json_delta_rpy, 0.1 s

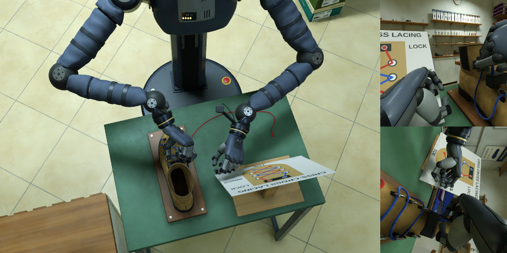R 580 -126 134, 77 -25 -58, 33 94 3, 6, tips 18 32 107, 18 62 108, 6 43 73, -10 41 64, -22 39 59. L 599 -9 81, 42 -65 -63, -85 -4 -52, 6, tips 18 -32 107, 18 -62 108, 6 -43 74, -10 -40 66, -21 -39 60. Base. Camera 1085 -153 1589, -40 5 -92, 14 99 -1

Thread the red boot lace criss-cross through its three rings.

{"right": {"ring": {"ring_x": 0.0, "ring_y": -1.0, "ring_z": 1.0}}}
